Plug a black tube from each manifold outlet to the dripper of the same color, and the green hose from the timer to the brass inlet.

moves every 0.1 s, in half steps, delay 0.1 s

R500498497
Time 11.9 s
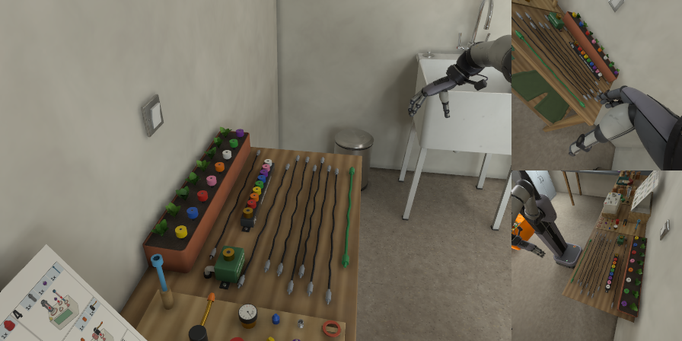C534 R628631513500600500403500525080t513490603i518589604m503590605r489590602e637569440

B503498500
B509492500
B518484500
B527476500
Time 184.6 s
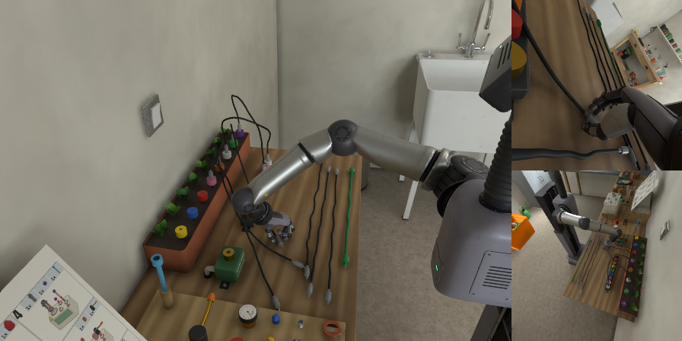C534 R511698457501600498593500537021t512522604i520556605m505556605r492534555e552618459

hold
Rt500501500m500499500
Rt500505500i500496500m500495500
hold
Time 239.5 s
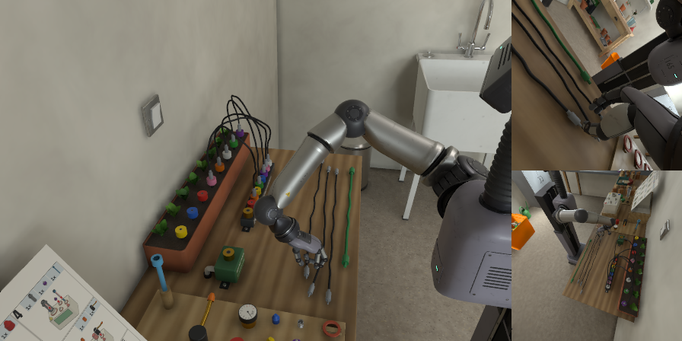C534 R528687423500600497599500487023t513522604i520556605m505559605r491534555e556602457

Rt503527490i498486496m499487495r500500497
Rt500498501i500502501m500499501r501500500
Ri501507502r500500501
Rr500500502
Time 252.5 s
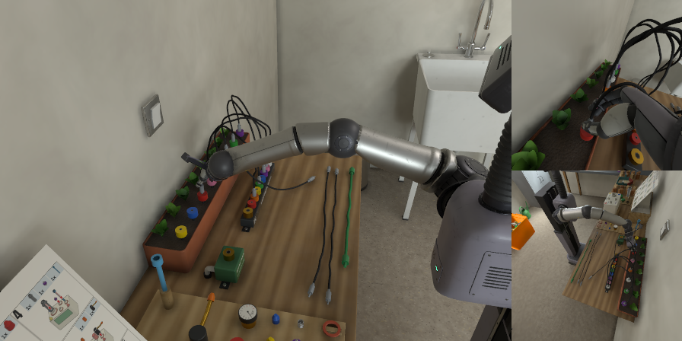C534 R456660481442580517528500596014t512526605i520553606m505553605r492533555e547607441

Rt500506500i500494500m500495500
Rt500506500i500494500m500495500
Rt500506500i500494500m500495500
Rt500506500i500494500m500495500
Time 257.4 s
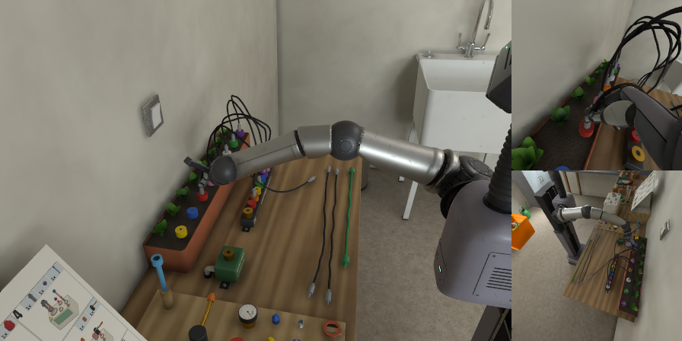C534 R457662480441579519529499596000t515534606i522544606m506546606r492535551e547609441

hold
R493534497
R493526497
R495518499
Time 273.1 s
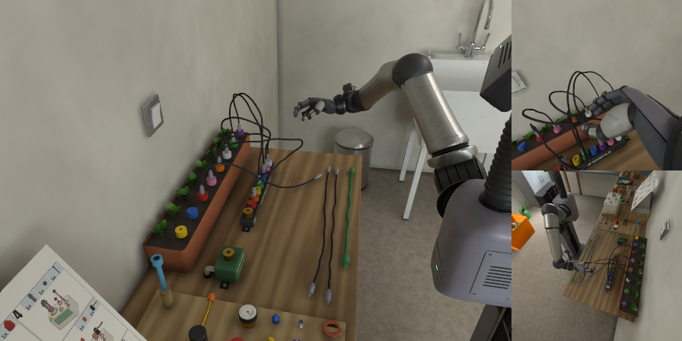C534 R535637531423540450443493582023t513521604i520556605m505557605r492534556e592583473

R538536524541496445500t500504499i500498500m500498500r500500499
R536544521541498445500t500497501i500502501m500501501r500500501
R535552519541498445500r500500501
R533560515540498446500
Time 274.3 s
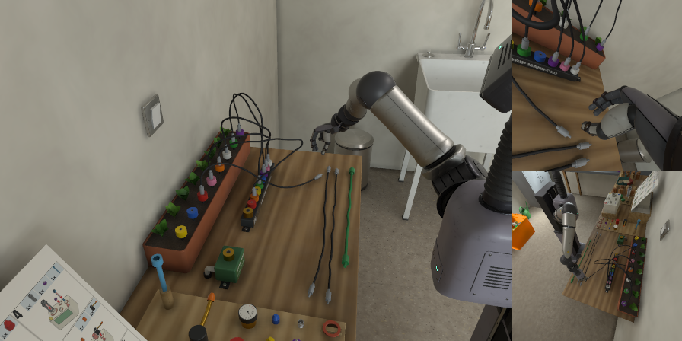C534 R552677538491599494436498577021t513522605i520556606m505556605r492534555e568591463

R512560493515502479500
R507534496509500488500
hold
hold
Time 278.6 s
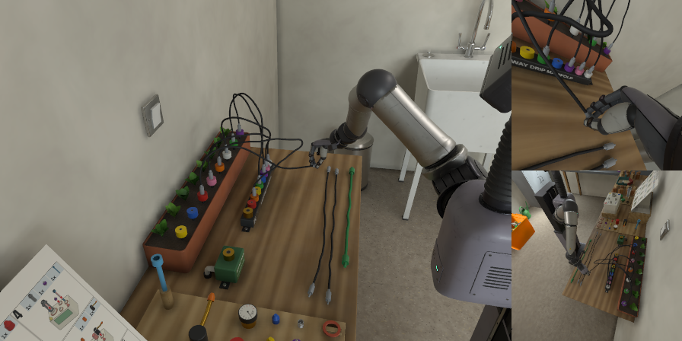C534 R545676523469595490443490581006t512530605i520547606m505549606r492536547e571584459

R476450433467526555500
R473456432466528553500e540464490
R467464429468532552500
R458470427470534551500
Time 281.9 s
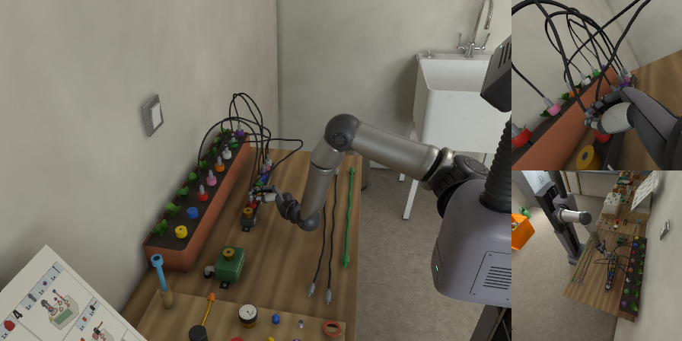C534 R493682490402508517516496599006t513530605i520547606m505549606r492536547e550612454

R497516495
R499516494
hold
hold
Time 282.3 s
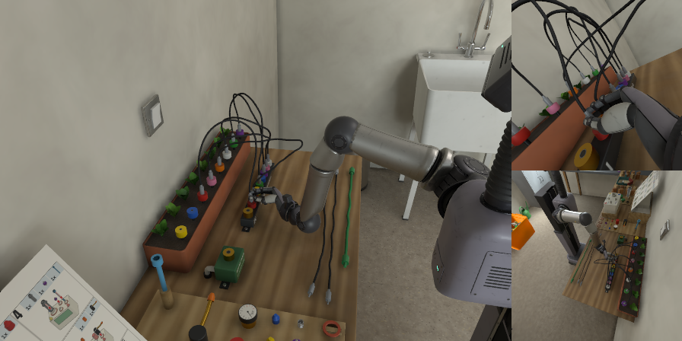C534 R493683490402507517516496599006t514530605i521548606m505549606r492536547e550613454

hold
R500516496
R499520494
R499524491
R497526490
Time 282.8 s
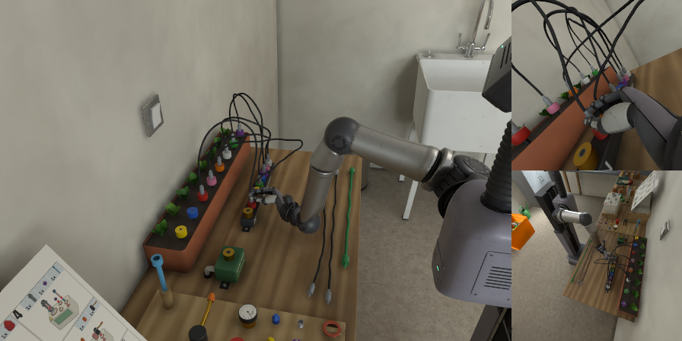C534 R493683490402507517517496599006t514531605i521548607m505550606r492536547e550614454

R498526492
hold
R499518494
R500512496
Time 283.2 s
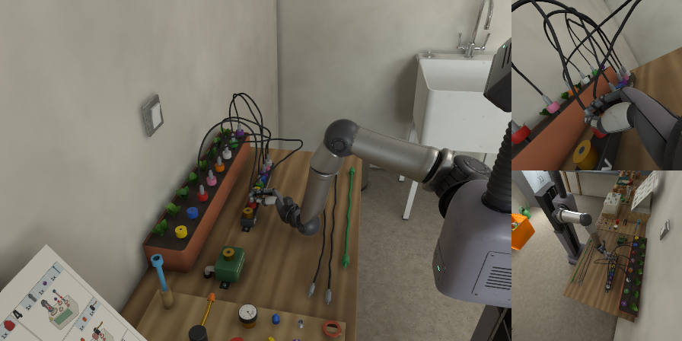C534 R493684489402506517517495598006t516533604i522550607m505551607r492536547e549615454

R501508497
R499504498
R499504498
R499504498
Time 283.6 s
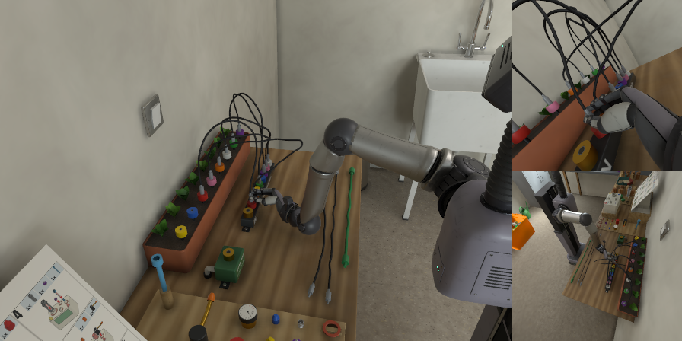C534 R493684490402507517516496599005t515532604i522550607m505551607r492536547e550613454

hold
hold
R498500508t500519492i496486495m500487494r500500501
R497494518498502497500t499508496i498494497m500494496r500499504e503492501
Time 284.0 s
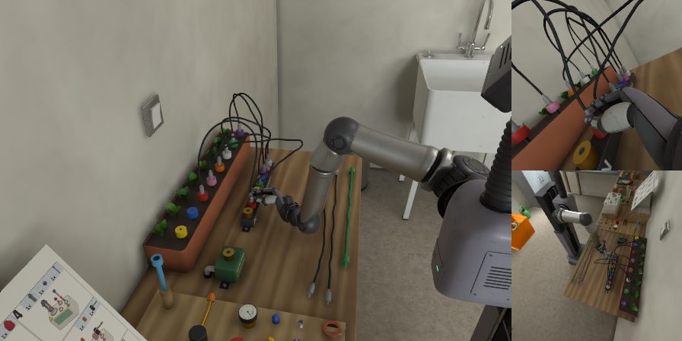C534 R493683490402508517516496599006t515532605i521550607m505551607r492536547e550613454

R495484519492514479500t498495499i500504499m500503498r500498507e509458492
R494476513482530459500t498493499i500508499m500507499r500499507
R492468507477540446500t498494500i500509500m500510501
R492466502473544439500i499505500m500513503r500500502
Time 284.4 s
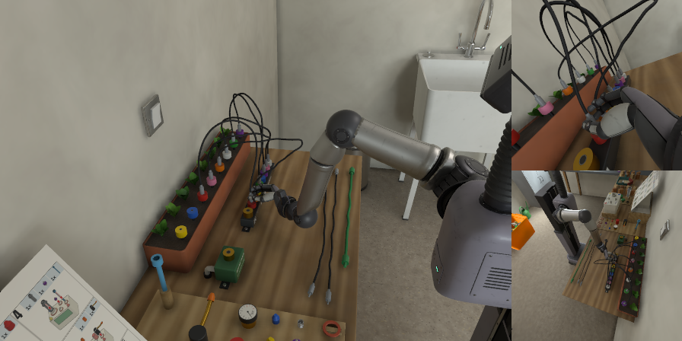C534 R492681492408526528529499596016t512522604i521555606m505547602r492534555e552604452

R491468501472544438500t500498500i499501500m501514504
R491472496473540439500t500501500m501510502
R493480492479528457500t500501500
hold
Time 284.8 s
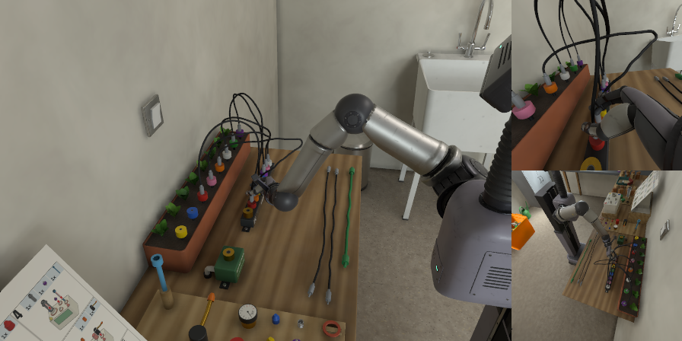C534 R492678493430559541550499587023t512522605i520556605m506559605r492534555e555595448

hold
R502496499m500500501
Rm500499501
Rm500498500
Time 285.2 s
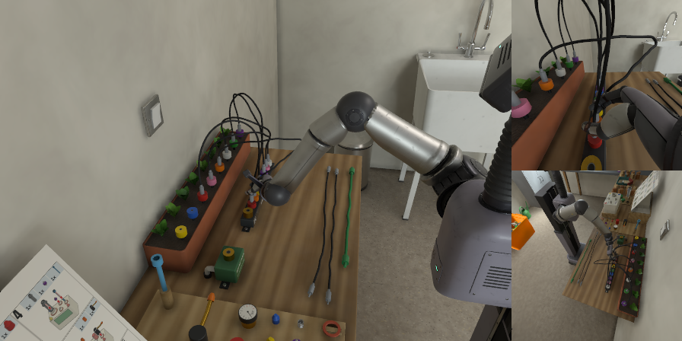C534 R492678492433562541552500585023t512522605i520556605m506561606r492534555e555595448

R501498495500498500500t500505500i500495500m500494499
R502500485499496498500m500493499
R505500481499494498500t500505500i500494500m500494500
R504500484t500505500i500494500m500494500
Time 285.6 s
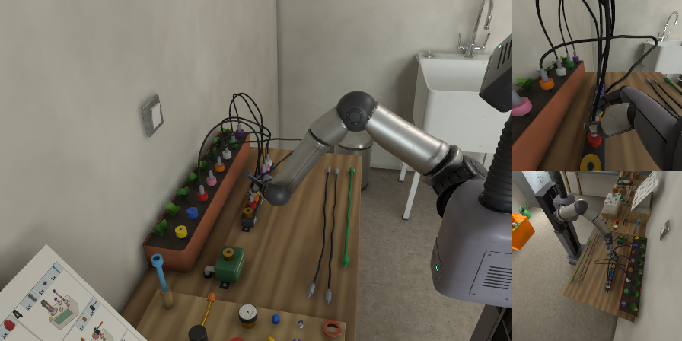C534 R492678491433563539550500586013t512527605i520551606m506554606r492534555e555594447

Rt500505500i500494500m500494500
Rt500505500i500494500m500494500
Rt500505500i500494500m500494500
Rt500505500i500493499
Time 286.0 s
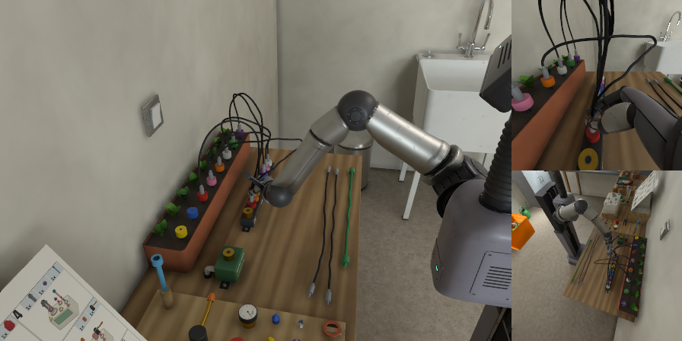C534 R492678490433563539550500587002t513531605i520545606m506548606r492534555e555594447

Rt500507500i500493498m499499499
Rt500506499i499496499m499496498
Rt501510497i498494498m499493498
Rt501513496i497492497m500491498r500500497
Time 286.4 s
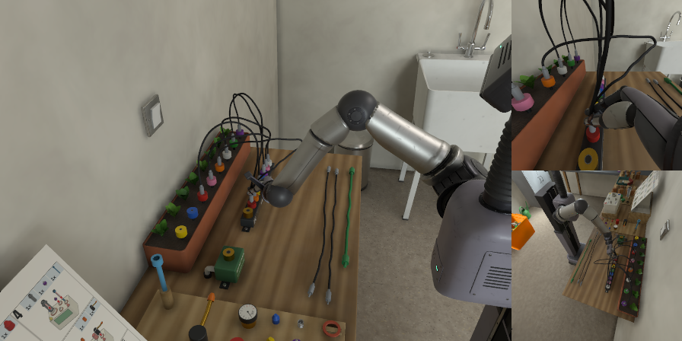C534 R492678490432563538549500587000t512531606i521542606m505546606r492534555e555594447

Rt501513496
hold
Rm499493497r500500498
Rr500500498
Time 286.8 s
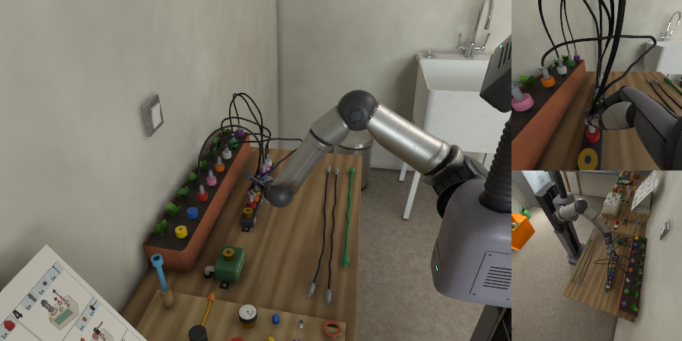C534 R492678490433563538549500587000t513531606i521541605m506545607r492534552e555594447

Rr500500498
R499502498t501514496m499492497r500501498
R499508498
R499512498t501515495i497493497m499492496r500501498
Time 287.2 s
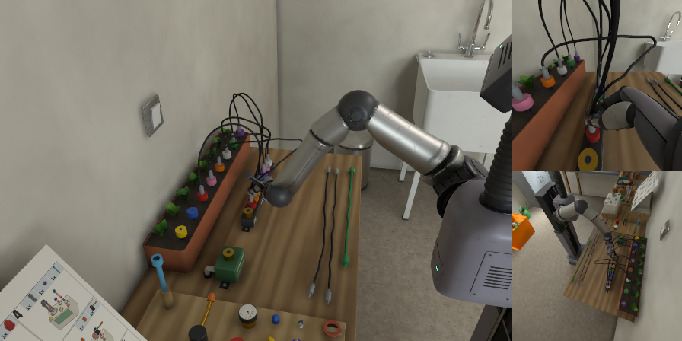C534 R492678490432563539550500587000t513531606i521541605m506545607r492535549e555594447

R499518498t501517495i497492497m498491496
R499520498t501518494i497492497r500501498
Rt501519493i497491496m498489495
Rt501520492
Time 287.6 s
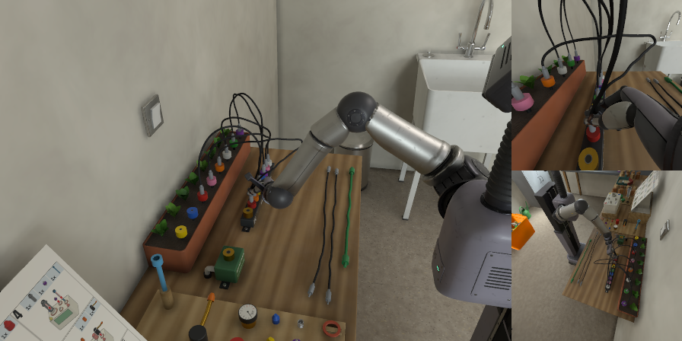C534 R492678490432562539550500587000t514532606i521541605m505546607r492536547e555595447

hold
Rm500488494
hold
hold
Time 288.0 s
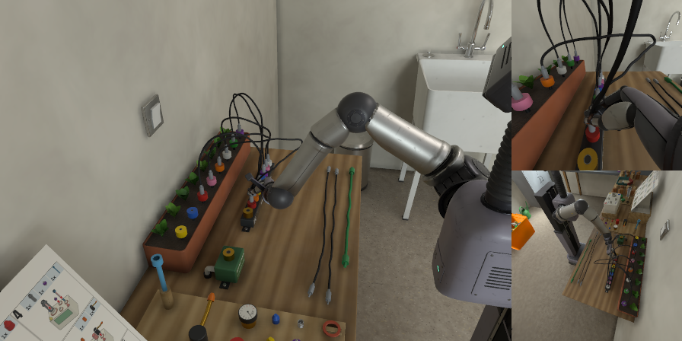C534 R492679490432562539550500587000t515533606i521540605m506546607r492536547e555595447

hold
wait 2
R496520498
R496524498
R496528498
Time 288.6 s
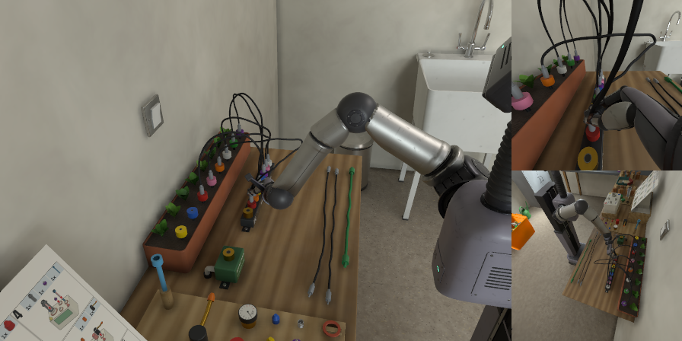C534 R492679490432562539550500587000t515533606i521540605m507546607r492536547e554595447

R496530498
R496530498
hold
R497520499
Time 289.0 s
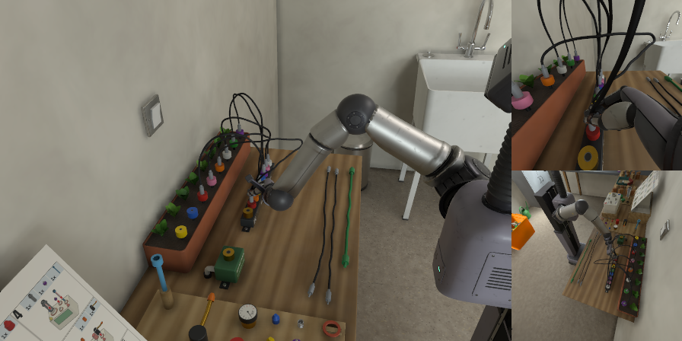C534 R492679490432561540550499587000t515533606i522540605m507547607r492536547e554596447

R497514499
R496510500
R497506499
hold
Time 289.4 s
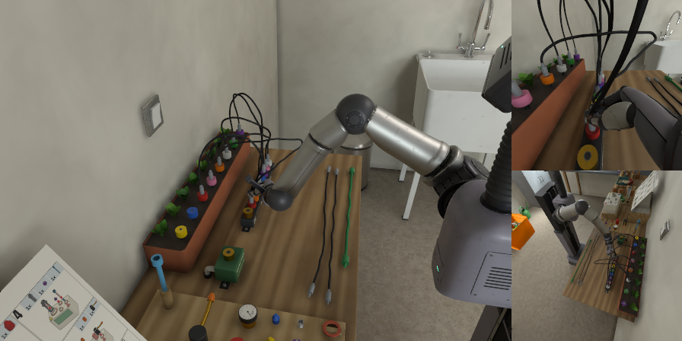C534 R492680490432562539550500587000t515533606i522540605m507546607r492536547e554596447

hold
hold
hold
R498500508
R498494515t499514494i497496498m498491495r500500501
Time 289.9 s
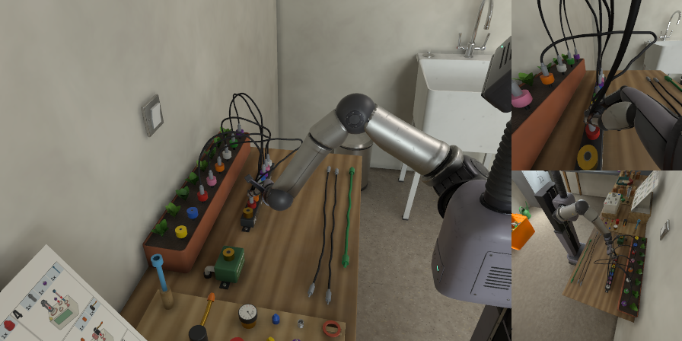C534 R492680490432563539550500587000t515533606i521540605m507546607r492536547e554595447

R499492517t498502498i499505501m499500498r500499504
R502492511t498492499i499514501m500509498r500498507
R508486502t498490499i500516500m499511499r500500505
R519484493501502502500t500491499i499512500m499510500r500499504
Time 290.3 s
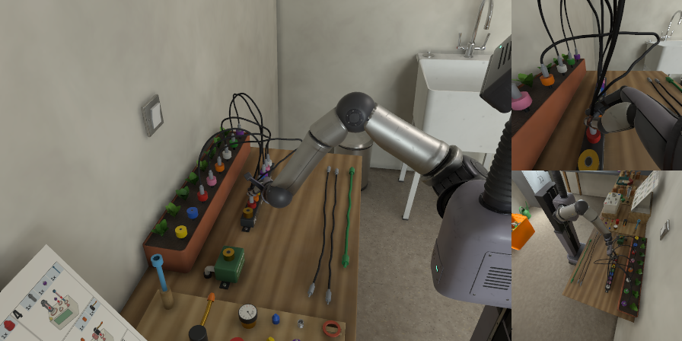C534 R492679492433563538549500587008t512528605i520548606m506550605r492534552e555595448

R534482479504506511500t500495500i499505500m499504501
R547484469507512524500m500501500r500499502
R562486451509522534500t500501500
R569486435505532539500t500501500
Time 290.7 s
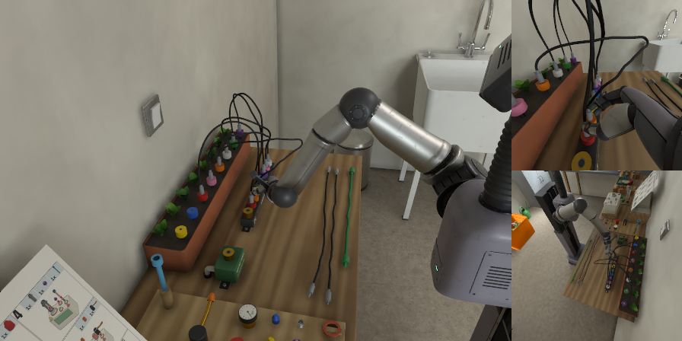C534 R497676489430557543553502585022t512522605i520556605m505556605r492534555e556591445

R565488419497542537500
R554490407488550531500
R542494400477554523500
R534496398470556516500
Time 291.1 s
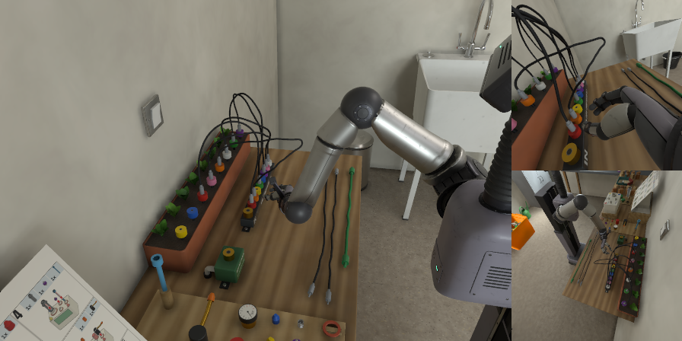C534 R508674476431544558570516570021t512522604i520556605m506556605r492534556e556589440

R529496396463556508500
R524496397458554504500
R520496397453552500500
R518496398451550497500
